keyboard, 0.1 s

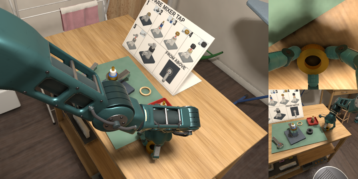R 142 761 422, 0 100 0, 86 0 -51, 43, tips 0 -31 152, 25 15 152, -25 15 152. Base. Camera 778, 7 73 68, 100 -9 0

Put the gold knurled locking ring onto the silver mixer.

> a1 x14
